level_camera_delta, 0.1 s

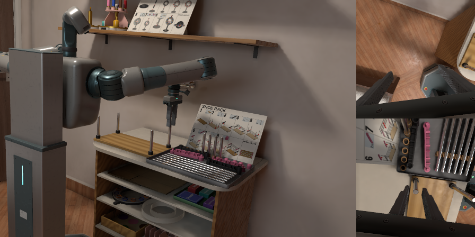R -4 440 1799, 0 100 0, -55 0 -84, 36. L -704 342 1999, 0 100 0, 99 0 -13, 128. Base. Camera 602, 2 22 98, 100 -8 0

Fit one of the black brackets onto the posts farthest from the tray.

R525491490500500500508 L500500500 B500500500
